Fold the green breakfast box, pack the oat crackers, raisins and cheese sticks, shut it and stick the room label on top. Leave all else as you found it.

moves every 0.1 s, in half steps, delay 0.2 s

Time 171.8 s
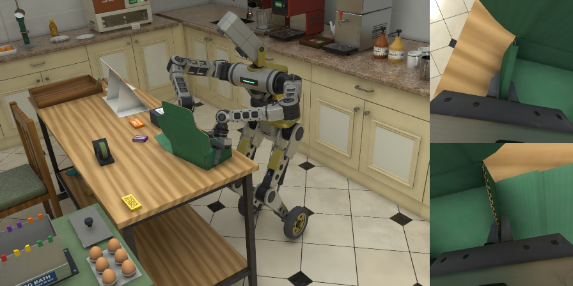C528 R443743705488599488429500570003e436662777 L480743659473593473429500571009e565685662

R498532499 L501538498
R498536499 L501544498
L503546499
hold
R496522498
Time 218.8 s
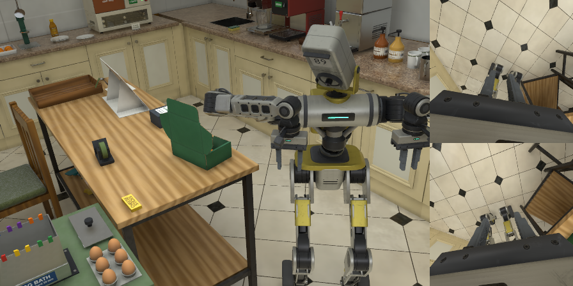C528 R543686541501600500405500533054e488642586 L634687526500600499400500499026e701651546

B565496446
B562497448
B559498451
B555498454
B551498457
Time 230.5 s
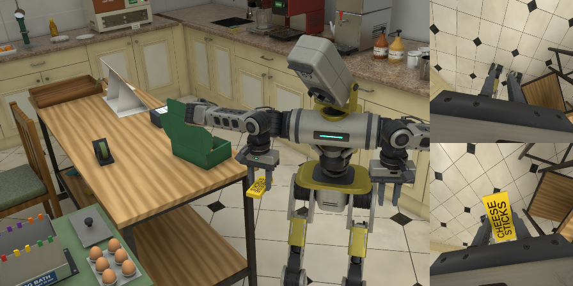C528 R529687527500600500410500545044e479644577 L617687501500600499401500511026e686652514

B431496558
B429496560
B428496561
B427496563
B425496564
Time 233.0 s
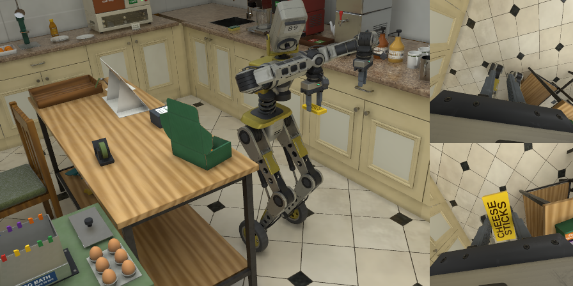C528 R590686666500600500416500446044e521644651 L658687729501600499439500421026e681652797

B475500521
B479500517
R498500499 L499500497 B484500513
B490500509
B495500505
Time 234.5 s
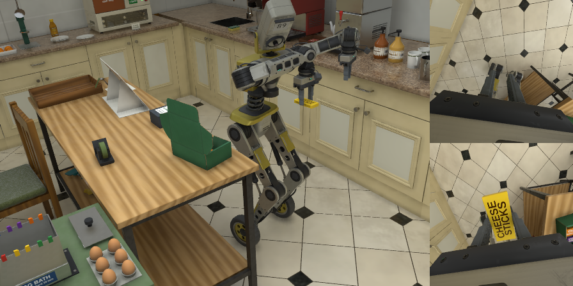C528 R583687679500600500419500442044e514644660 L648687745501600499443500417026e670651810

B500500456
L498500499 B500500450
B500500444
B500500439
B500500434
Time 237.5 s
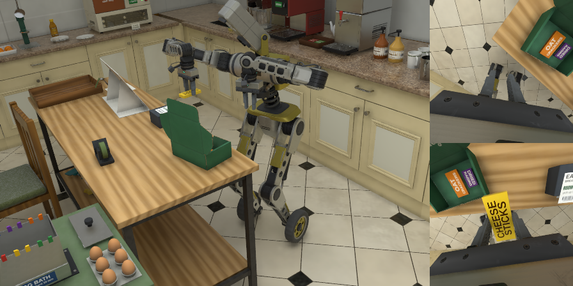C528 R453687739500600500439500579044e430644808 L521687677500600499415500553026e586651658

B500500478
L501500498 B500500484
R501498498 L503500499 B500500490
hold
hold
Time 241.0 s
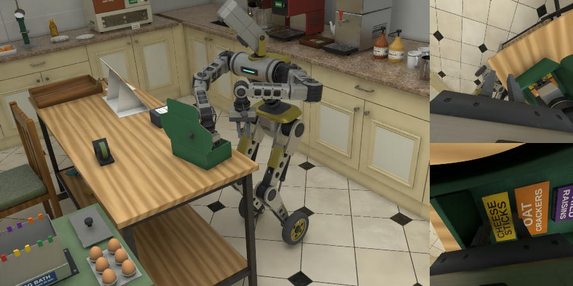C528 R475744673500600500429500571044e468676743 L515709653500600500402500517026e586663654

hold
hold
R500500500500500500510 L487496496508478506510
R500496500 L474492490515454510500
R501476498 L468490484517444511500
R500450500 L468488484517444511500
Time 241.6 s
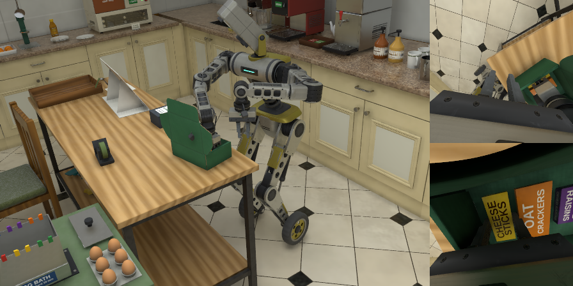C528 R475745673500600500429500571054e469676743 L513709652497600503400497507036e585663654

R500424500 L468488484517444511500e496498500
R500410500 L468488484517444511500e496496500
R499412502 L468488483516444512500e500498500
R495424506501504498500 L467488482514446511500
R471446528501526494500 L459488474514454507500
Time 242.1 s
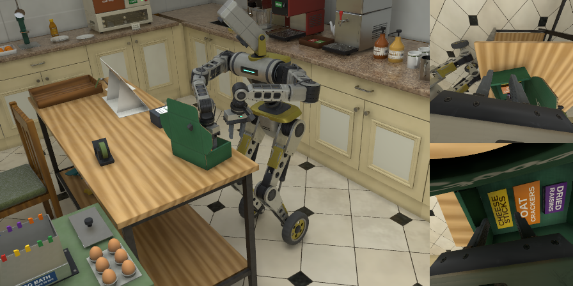C528 R475726673500600500429500571054e467665744 L503705647481597515414491450036e583663654

R443466553499548488500 L449486464512468503500
R426478566496560485500e404474578 L434482453508482502500
R427478569496564485500 L431482449505494498500
R429478568498564486500 L455488465
R428476567498562486500
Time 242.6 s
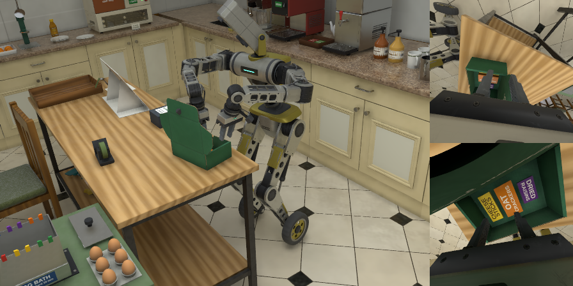C528 R461716686508600495464507593054e449658760 L489701637475595519430496429036e568662654

R428478567496562485500 L499498497
R428476565496562485500
R426478566498562486500
R426478566498562486500
R426478566498562486500
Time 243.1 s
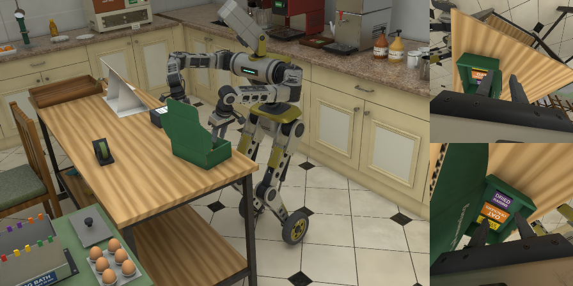C528 R442709704516598485522512597054e434656784 L487701636475595519429496429036e565661655

R426476562498562486500e483492581
R426476542498554486500
R430478517499542488500
R433480474502524492500
R441482443504508495500
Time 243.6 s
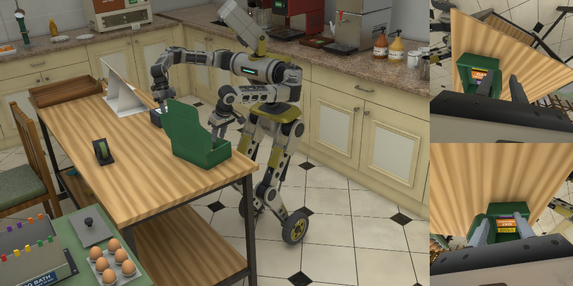C528 R425704717517595474566508575054e430655801 L487700636475595519429496429036e565661655

R466490450
R487496476503498499500
R496498494
hold
hold
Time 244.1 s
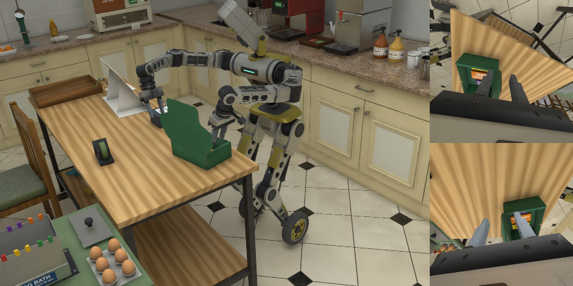C528 R414700708520595475571504571054e433655787 L487701636475595519429496429036e565661655

hold
R516500485499500502482 L485500517
R530500470 L469500532
R537500465500500500500 L463500535
R531500468 L467500531
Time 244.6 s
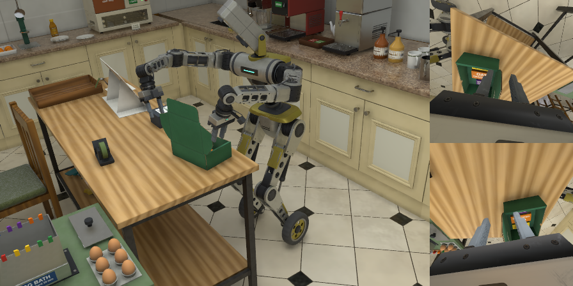C528 R417701705519595475570505571036e434655785 L484701639475595519429496429036e563661655

R522500477 L479500521
R512500488 L488500512
R504500495
hold
hold
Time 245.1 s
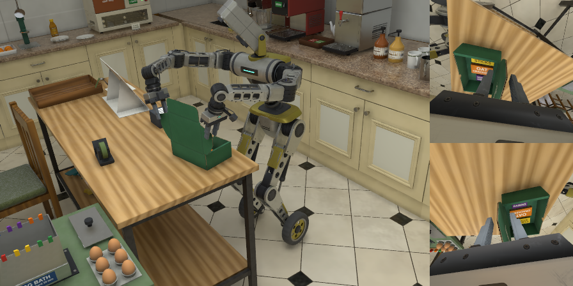C528 R422701700519595475571504570036e435655782 L479701644475595519429496429036e560661656

R500500500500500500464 L500500500500500500464
hold
hold
hold
R502500501500504500500 L502500501500496500500
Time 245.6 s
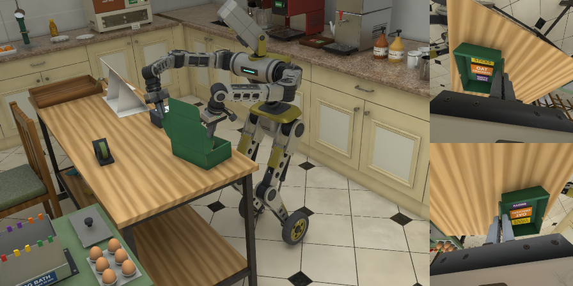C528 R422701700519595475571504570002e435655782 L479701644475595519429496429002e560661656

R509500509496522503500 L508502511499476502500
R519502516492544503500 L515502519497454505500e558494490
R526502519490560502500e485474568 L519504529498440508500e567492490
R530504517491568500500 L518504531500432509500
R533504514492570498500 L513504533501430507500
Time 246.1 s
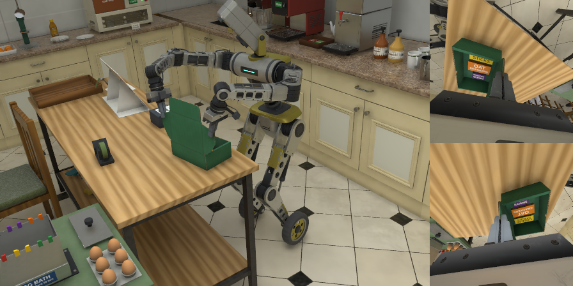C528 R426701703509594468587508548002e433652792 L481701647467594509452492413002e570660654

R535504510491572496500 L508504533504430506500
R535504506491572496500 L503506535505430507500
R535504501491570496500 L501506534505428509500
R533504496491570496500 L497506534505428509500
R533504492491570496500e523464467 L493506532505430509500
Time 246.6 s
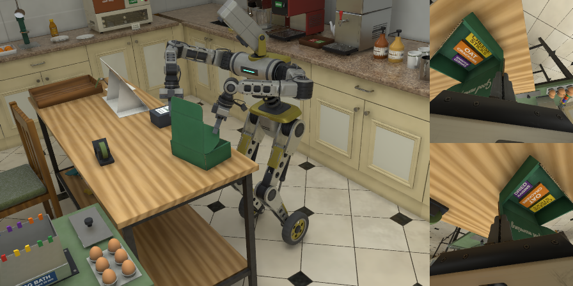C528 R434702705489591461599508490002e434644798 L484702655460591489509492401002e577658654

R531504491489568495500e525466461 L490506531504434511500
R531506491487564496500e525472457 L488506530503436512500e457484506
R528508489486558498500e525480457 L488508530502442514500e456486508
R527510491486550498500 L491510527500450513500
R524516501482532505500 L500518522494468517500
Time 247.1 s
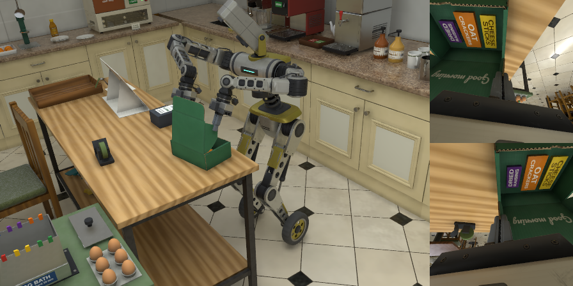C528 R442703703467587464575501434002e440636788 L482703663464587467566499425002e568655656

R523526513481512511500 L511526523489486519500
R522532519481500515500 L518534522484500519500
R521538521484496515500 L519538520483504516500
R517544519486494515500 L519544516484508515500
R515548519486492515500e496522480 L519548516483510512500
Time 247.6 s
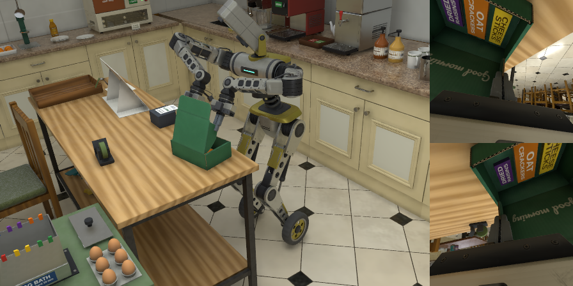C528 R447708705451575456562495422002e442635785 L484708669456575450579506438002e567658655

R515548516487492518500 L514550511483508512500
R512548512488494516500 L511548510486506511500
R507542508489496513500 L508544506488506507500
R505536504494496508500 L504536502491506505500e496520500
R504526502500496504500 L502528501497504501500
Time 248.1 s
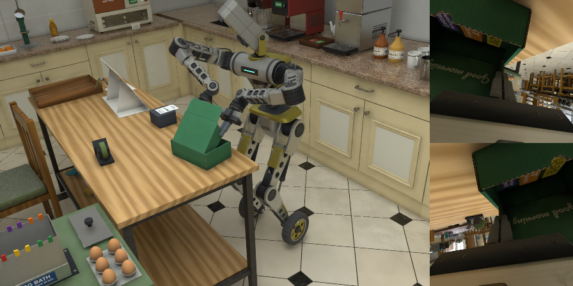C528 R450717710440556442567495426002e441643778 L488717672442556440574505433002e567667654

R500520500502498501500 L500520500501502498500
L498516499
R499510497
R499508497506498496500
R499508497
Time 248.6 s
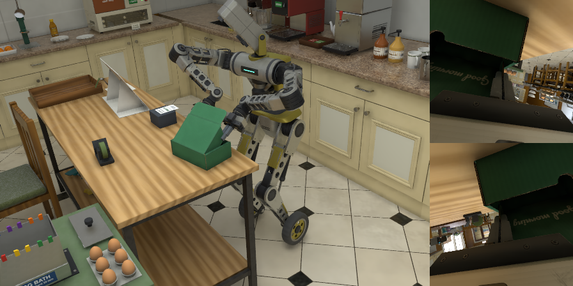C528 R451720710438550439568495427002e441646776 L489720673439550438573505432002e566669654

hold
R499508497504498497540 L496510498503502495540
R499508497504498497540 L496510498503502495540
R497506496504500497540 L497504496502502496540
R498500499503500499520 L501498498501500498540
L501500498500500500540
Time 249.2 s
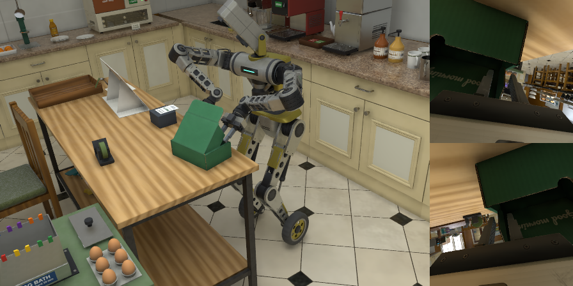C528 R451721710439552440568495427044e441646776 L489721672440552439573504431059e566669654

L498500499500500500518
R501498503 L504498502
R513484515 L515484516
R523472531502500496500e503474517 L530472526502502496500
R514472545513494477500e487456574 L534474512502518481500
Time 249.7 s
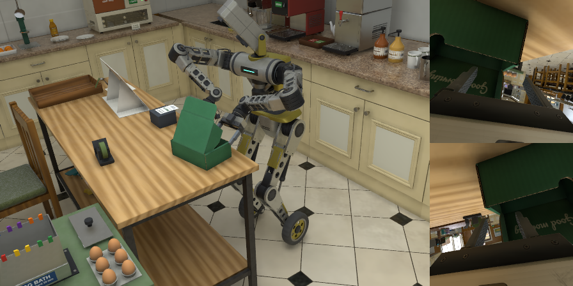C528 R451721711439552440569496427060e441645777 L489721673440552439573504432100e567669654

R499478553523486458500e463466640 L534486490503534466500
R493480556525480448500e457498677 L534492481505542458500
R493480556526480446500e470520668 L536492482506544456500
R494478555526480446500e487532642 L536490482507544457500
R494474550525480448500e492544614 L534490481507544459500
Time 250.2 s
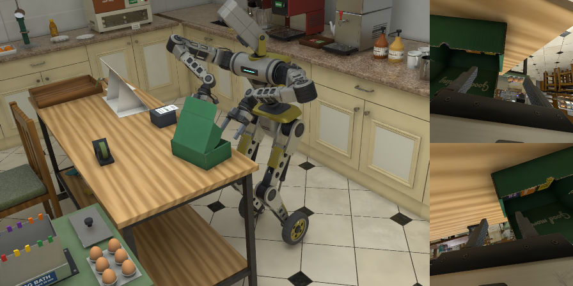C528 R453714725470579446573483434060e434641810 L499716672443571458549488414100e588659655

R491474538520482445500e495546580 L529492481505544458500
R489472523514486443500e496540545 L524494478505546458500
R485468499505492438500 L509500478506550465500
R482464482498498435500 L491504478507556477500
R480460473496502436500 L476508477509560482500
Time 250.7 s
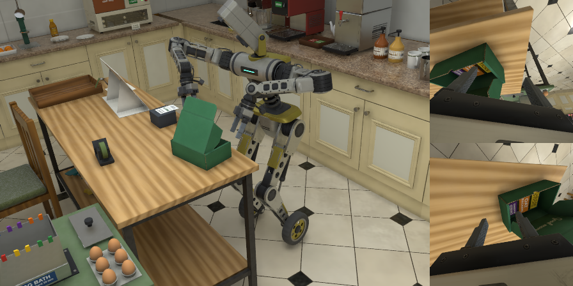C528 R451706733522587457566454440060e433652828 L506713667460590483504483402100e597654658

R481458471496502436500 L467510475508560484500
R481458471496502436500 L466510475506560483500
R481458471496502436500 L467510475506560483500
R485462471498508439500 L465510476507558486500
R492468471503514439500 L460514481507554486500
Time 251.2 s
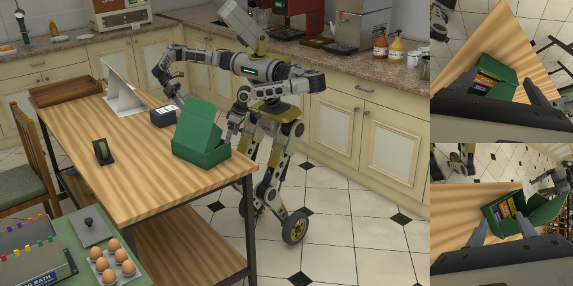C528 R445696727562562452531425442060e430660821 L499716661471596506455492411100e584654655

R499474470508520442500 L444526497504536491500e412504502
R504480469510524443500 L427536513
R506482470513526442500 L447526514
R506484470514526443500e500520500 L479510507
R506484470514524444500
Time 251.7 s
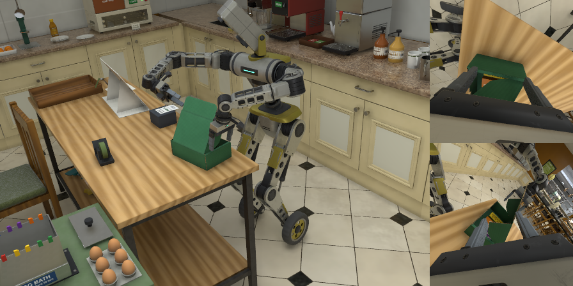C528 R444688718577522441473427438060e428668817 L483722660484597518429501429100e564656656

R503484470514522449500
R500490482508516466500
R499496493502508486500
hold
R500500500
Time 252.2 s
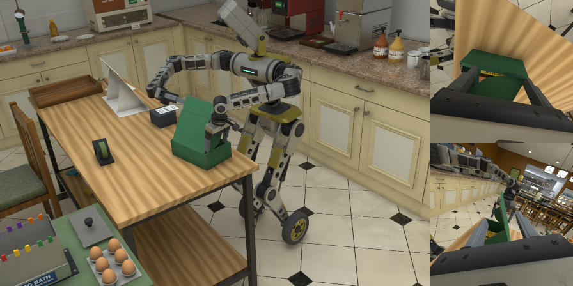C528 R445685712571500429440448440060e428672818 L483722660483597517429500429100e564656656

R500500500500500500500
hold
R503500499 L500502500
R514500489 L500514500
R527500477 L503526499
R530502475 L503532499
R526502479 L503528499
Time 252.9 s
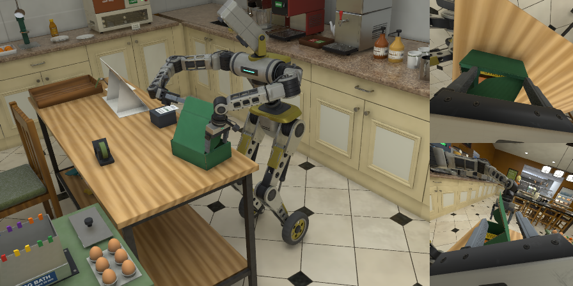C528 R448685709571500429439448440060e428672816 L483726660483597517430500429100e564658656

R516500485 L500524500
R509500491 L500532500
R503502495500500500500 L500534500
hold
hold
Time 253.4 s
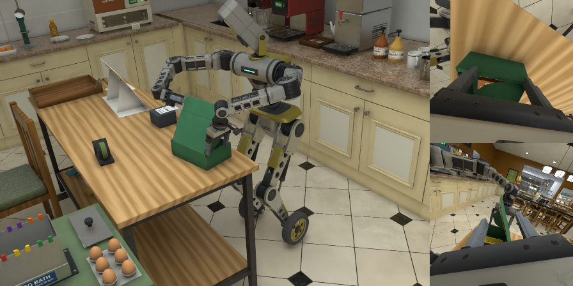C528 R452685706571500429440448440060e428673814 L483727660482597518430500429100e564659656

hold
hold
hold
R494502495
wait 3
R497502496500500500460
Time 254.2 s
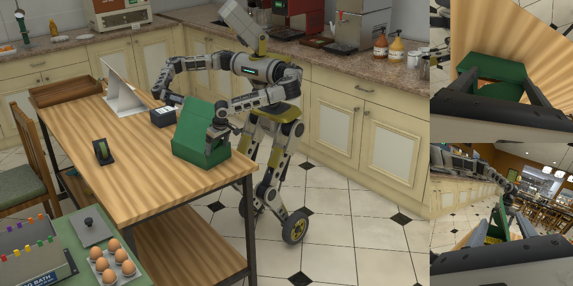C528 R451685706571500429440448440060e428673814 L483727660482597518430500429100e564659656

R497502496500500500460
R497502496500500500460
R497504496500500500476
hold
hold
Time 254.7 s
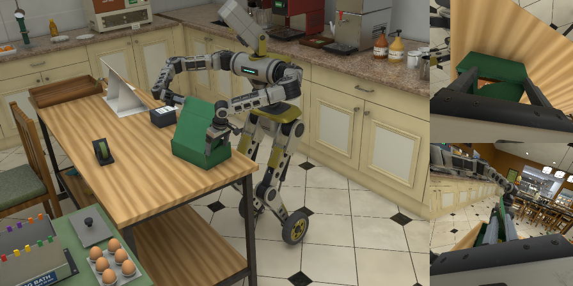C528 R451685706571500429440447440002e428673814 L483727660482597518430500429100e564659656

R502508501491500509500
R512520512470500530500
R518528518453500546500
R516532517449500551500e504524524
R512532512449500551500e504524515
